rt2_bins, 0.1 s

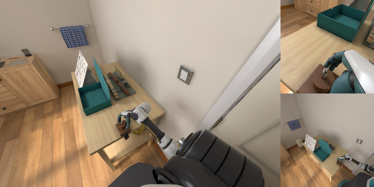R 432 -215 56, -5 43 -90, 99 10 0, 63, tips 15 7 124, 24 86 126, 7 85 126, -10 41 61, -22 40 55. Base. Head -40 42. Camera 60 -58 706, 56 -47 -68, -64 -77 1

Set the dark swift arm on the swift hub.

0 128 128 128 128 128 128 91 128 128 128 128 128 128 128 128 128 128 128 129 128 128 128 128 128 128 128 128
